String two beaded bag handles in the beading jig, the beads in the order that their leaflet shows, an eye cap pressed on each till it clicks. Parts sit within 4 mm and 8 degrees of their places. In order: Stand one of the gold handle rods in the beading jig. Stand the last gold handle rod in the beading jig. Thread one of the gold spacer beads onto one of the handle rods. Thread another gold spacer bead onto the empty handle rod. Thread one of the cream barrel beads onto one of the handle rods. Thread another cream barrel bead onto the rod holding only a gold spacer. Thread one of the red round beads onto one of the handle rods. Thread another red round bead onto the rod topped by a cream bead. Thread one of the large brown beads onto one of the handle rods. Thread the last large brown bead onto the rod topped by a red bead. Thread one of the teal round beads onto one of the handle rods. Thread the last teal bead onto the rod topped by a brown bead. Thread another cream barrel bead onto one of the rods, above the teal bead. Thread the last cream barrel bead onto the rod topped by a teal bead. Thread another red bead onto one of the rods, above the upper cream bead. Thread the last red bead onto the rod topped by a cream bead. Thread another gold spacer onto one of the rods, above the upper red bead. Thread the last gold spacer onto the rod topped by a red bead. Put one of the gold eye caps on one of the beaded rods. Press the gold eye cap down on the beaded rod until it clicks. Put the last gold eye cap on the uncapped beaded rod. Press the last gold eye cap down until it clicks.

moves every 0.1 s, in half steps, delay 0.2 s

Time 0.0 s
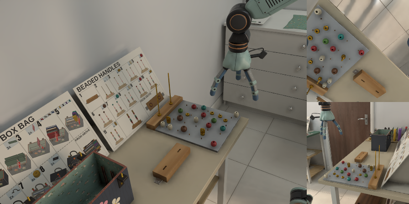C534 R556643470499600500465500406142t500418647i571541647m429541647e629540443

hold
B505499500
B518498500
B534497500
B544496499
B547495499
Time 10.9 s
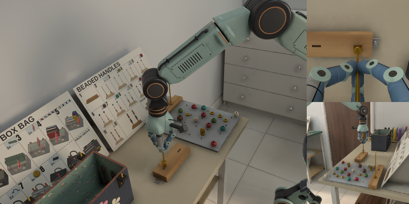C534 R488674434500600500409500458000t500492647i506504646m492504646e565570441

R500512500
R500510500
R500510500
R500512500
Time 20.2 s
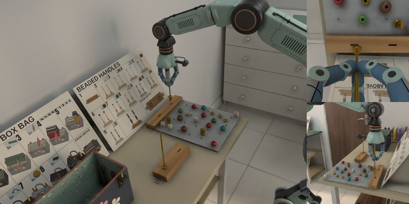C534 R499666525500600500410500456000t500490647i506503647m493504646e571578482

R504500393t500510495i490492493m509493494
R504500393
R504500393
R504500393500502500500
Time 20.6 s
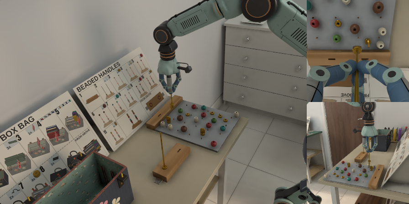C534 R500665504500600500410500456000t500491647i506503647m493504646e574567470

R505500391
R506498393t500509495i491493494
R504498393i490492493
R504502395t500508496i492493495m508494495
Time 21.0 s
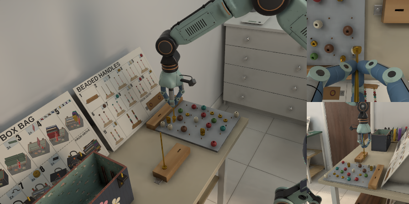C534 R501665477499600501410500457000t500491647i506503647m493504646e576560459

R503514406t500509496i491492494m509493494
R502528423t500508496i492493495m508493495
R500532454i493494495m507494495
R502528483499502498500t500507496m506495496
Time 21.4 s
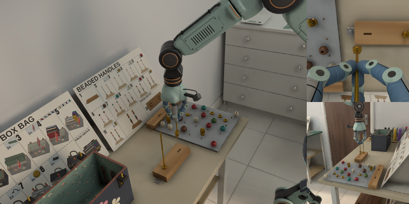C534 R502668456499600501410500457000t500491647i506503647m493504646e576558451

R501516498
R500504500498500501500
R500500500
hold
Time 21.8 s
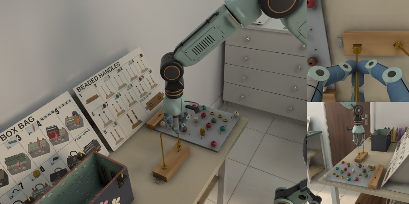C534 R502672454500600500409500458000t500490647i506503647m493504646e575560450

hold
R498502501
R498506501
R498510501
R498510501
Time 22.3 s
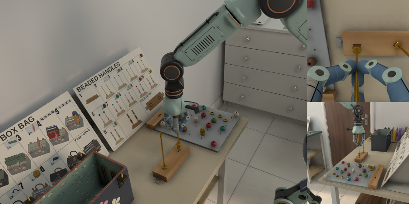C534 R502672454500600500409500458000t500490647i506503647m493504646e574560450

R498508501
R500508500
R500510500
R500512500
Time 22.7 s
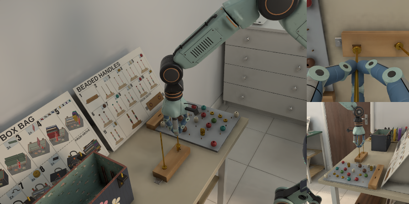C534 R502675454500600500409500458000t500490647i506503647m493504646e573561450

R500514500t500509496m507494495
R500500500i492493494m508493494
Ri492493495
Rt500510495
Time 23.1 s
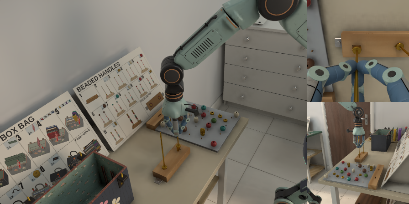C534 R502675454500600500409500458000t500490647i506503647m493503646e573561450

Rt500509495
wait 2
R500502500t500510495i491492493m509493494
R500506500
R500512500
R500516500502500499500i491492494
R500500500500500500500
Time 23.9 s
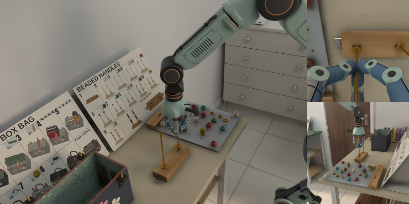C534 R502675454500600500409500458000t500490647i506503646m493503646e573561450

Ri488494493m510495494
hold
hold
hold
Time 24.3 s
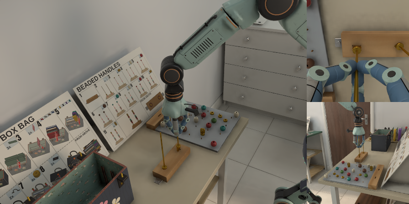C534 R502675454500600500409500458000t500491647i505504647m494504646e573561450

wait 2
R500498500502500499500
R500494500
R500494500t500508496i491493494m508494495
R500494500t500507497i493493495m506495496
R500500500
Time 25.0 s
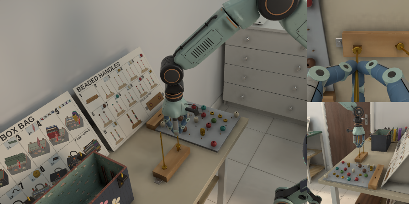C534 R502674454500600501409500458000t500491647i505504647m494504646e574561450

R500506500
R500510500
R500510500
R500512500m508495495
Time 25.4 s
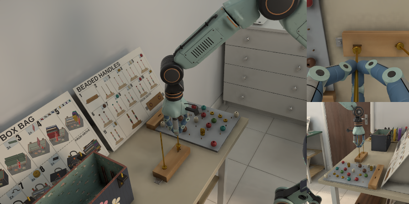C534 R502675454500600501409500458000t500490647i506503647m493504646e573561450

R500500500t500509496i491493494m509494495
Rt500510495i490493493m509493494
hold
hold
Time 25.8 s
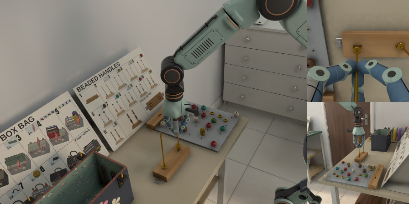C534 R502674454500600501409500458000t500491647i506503647m493504646e573561450

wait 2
Rt500509495i491493494m509494494
R500500500t500507496i493494495m507495495
R500496500
R501494498499502498500
R501494496500504500500
hold
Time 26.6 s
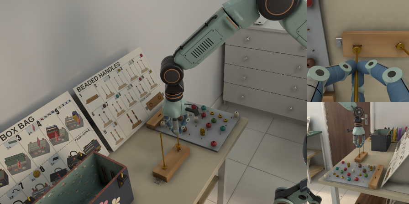C534 R502674454500600500409500458000t500490647i506503647m493504646e574561450

R500502500
R500508500
R500512500
R500512500
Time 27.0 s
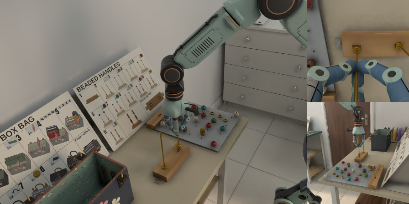C534 R502674454500600501409500459000t500490647i506503647m493504646e573561450

R500510500
R500510500
R500512500
R500512500
